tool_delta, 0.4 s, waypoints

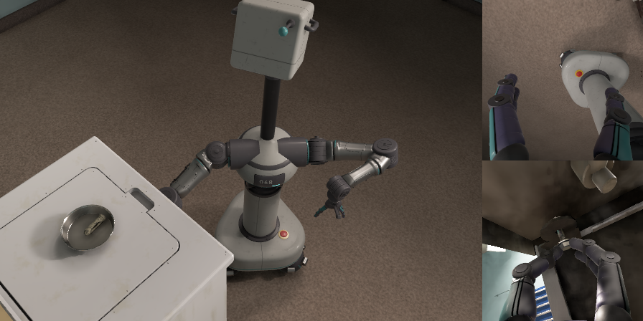R -74 1317 632, 44 -75 -50, -45 29 -84, 8, tips 0 -5 94, 8 12 95, -8 17 97. L 354 1482 921, 0 100 0, -100 0 -7, 83, tips 0 50 96, 8 -49 97, -8 -49 97. Camera 2161, 2 79 62, 100 -2 0

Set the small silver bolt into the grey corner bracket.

R496502497486507483492t500504498i500493497m500500500 L500500500
